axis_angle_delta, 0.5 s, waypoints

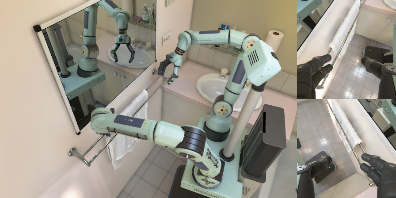R 455 -267 1225, 32 35 -88, 75 -67 1, 80, tips 0 -52 177, 15 50 178, -15 50 178. L 568 241 1225, 13 -45 -88, -96 -27 -1, 81, tips 0 52 177, 15 -51 178, -15 -51 178. Camera 152 825 2164, 25 -65 -71, -93 -35 -1

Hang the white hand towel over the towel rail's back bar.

right position: -0.3 0.1 0.3; rotation: 0.33 0.87 0.37 0.4; gripper: 8.0; thumb: 0.0 -0.1 0.0; index: 0.0 0.0 0.0; middle: 0.0 0.0 0.0
left position: -0.4 0.1 0.3; rotation: -0.02 0.84 -0.54 0.3; thumb: 0.0 0.1 0.0; index: 0.0 0.0 0.0; middle: 0.0 0.0 0.0
